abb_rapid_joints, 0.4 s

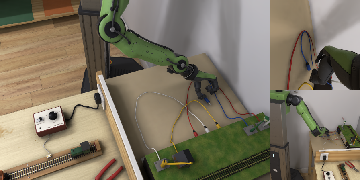R joints -21 41 89 -14 -13, 426 -469 31, 41 -61 -68, 85 53 4, 13, tips 17 27 106, 18 67 108, 6 44 74, -10 40 66. Torso joints 821. Base. Camera 76 -1001 841, 4 55 -83, 100 4 7
MoveAbsJ [-20.7,41.1,89.3,-14.0,-13.0], vmax, fine, tool0;
g_MoveTo 13.1;
Set_thumb [17.0,27.0,106.4];
Set_index [17.6,66.5,108.0];
Set_middle [6.1,43.7,74.3];
Set_ring [-10.3,40.3,66.0];
Set_torso [821.4];
Set_base [0.0,0.0,0.0];

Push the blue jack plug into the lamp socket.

MoveAbsJ [-19.9,39.7,87.4,-13.6,-14.7], vmax, fine, tool0;
g_MoveTo 12.9;
Set_thumb [17.0,27.3,107.0];
Set_index [17.3,67.1,107.3];
Set_middle [6.1,43.7,74.4];
Set_ring [-10.4,40.3,66.1];
